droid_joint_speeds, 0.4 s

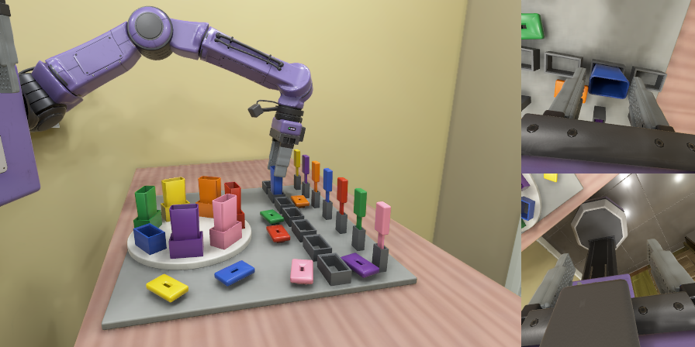R joints 152 44 70 116 100 117 -153, 335 -130 1177, 0 0 -100, 0 -100 0, 94. L joints 128 22 1 60 15 -93 37, 571 405 964, -20 -7 -98, -35 94 0, 55. Torso joints 720. Base. Camera 646 -385 1174, -14 95 -27, 99 14 -1

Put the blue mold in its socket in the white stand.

[0.00, 0.00, 0.00, 0.00, 0.00, 0.00, 0.00, 0.00, -0.02, 0.00, 0.00, -0.01, 0.00, 0.01, -0.01, 0.42, 0.000, 0.000, 0.000, 0.000]
